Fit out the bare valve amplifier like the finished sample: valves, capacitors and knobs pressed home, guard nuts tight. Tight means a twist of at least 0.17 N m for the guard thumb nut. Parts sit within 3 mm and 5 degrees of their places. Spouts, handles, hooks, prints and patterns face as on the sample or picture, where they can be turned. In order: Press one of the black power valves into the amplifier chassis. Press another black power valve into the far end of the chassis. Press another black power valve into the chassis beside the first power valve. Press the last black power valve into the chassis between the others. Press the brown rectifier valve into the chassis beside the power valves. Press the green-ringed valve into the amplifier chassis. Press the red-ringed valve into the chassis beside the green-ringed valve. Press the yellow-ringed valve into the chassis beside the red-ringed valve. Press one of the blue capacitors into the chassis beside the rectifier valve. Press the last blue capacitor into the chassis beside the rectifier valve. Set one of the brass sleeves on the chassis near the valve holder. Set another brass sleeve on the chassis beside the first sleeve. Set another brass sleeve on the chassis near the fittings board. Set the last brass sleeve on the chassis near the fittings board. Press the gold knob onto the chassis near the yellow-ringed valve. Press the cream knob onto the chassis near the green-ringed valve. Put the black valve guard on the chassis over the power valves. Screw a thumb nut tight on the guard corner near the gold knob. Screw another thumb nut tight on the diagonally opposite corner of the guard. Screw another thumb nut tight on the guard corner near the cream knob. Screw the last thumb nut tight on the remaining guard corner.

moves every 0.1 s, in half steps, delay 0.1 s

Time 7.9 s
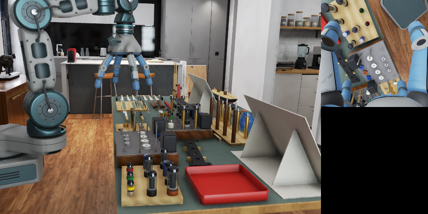C513 R470534499500600500452500588161t500407658i593500658m500593658r407500658e410483462

hold
R500494500
R500480500e500482500
R500464500e500464500
R500452500e500454500
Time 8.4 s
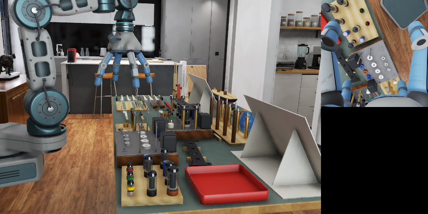C513 R470531499500600500452500588161t500407658i593500658m500593658r407500658e410481462

R500448500e501456502
R500452500e501458502
R500462500e500458500
R500476500e499460498
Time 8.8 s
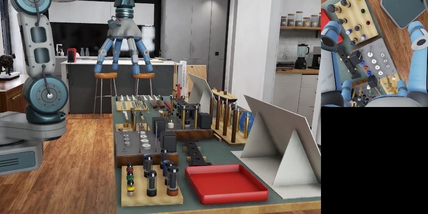C513 R470520499500600500452500588161t500407658i593500658m500593658r407500658e410472462

hold
hold
hold
hold
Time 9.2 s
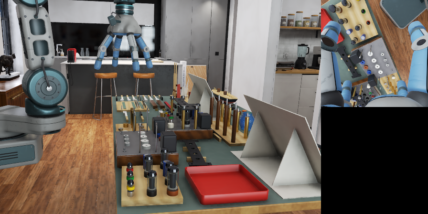C513 R470518499500600500452500588161t500407658i593500658m500593658r407500658e410467462

hold
B498500503
B491500513
B481499530
B470499546
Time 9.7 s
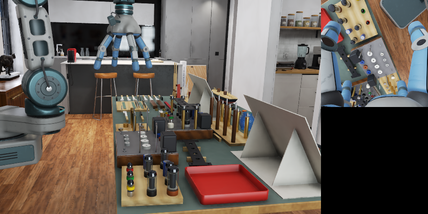C513 R469519500500600500451500587161t500407658i593500658m500593658r407500658e409467462

R496498501 B462498556
R498498500 B457498563
B455497568
B455497568
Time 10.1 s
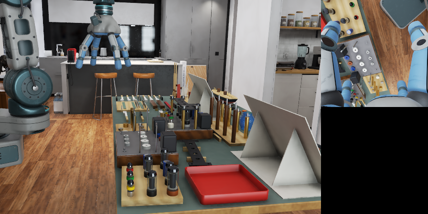C513 R449518508500600500437500578161t500407658i593500658m500593658r407500658e396467461

R500500500 B457497563
B462498553
B471499541
B481499528
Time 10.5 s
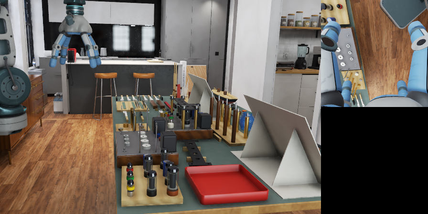C513 R424518514500600500423500564161t500407658i593500658m500593658r407500658e382467457

R504502501 B491499514
B500500507
B506500513
B511500528
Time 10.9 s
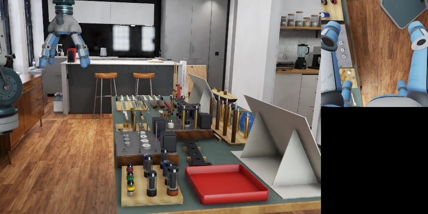C513 R417518515500600500420500560161t500407658i593500658m500593658r407500658e378467456

B515500542
B519501553
R500500502 B522501562
B525501568
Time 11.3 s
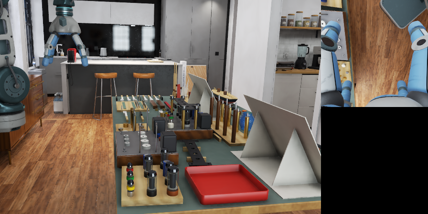C513 R412518529500600500414500550161t500407658i593500658m500593658r407500658e380467466

B527502572
B528502577
B528502578
B528502576
